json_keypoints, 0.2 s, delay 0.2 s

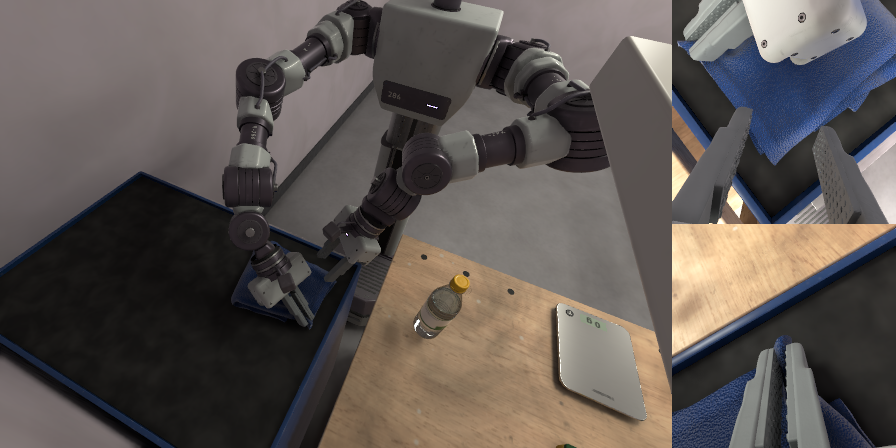R 711 -7 11, 22 67 -71, 95 -31 0, 7. L 603 -25 57, 32 -38 -87, -76 -65 1, 49. Camera 934 97 613, -62 -21 -76, -41 91 9
{"right": {"points": [684.5, -88.0, 96.2, 698.1, -3.2, 11.2, 723.6, -11.6, 11.2]}, "left": {"points": [564.4, 20.5, 161.3, 576.7, -47.8, 57.5, 629.2, -2.5, 57.1]}}

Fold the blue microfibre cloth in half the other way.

{"right": {"points": [684.7, -87.9, 95.7, 699.6, -3.5, 10.8, 722.5, -11.1, 10.8]}, "left": {"points": [554.9, 7.7, 165.3, 588.3, -51.5, 61.0, 623.0, 5.0, 61.1]}}
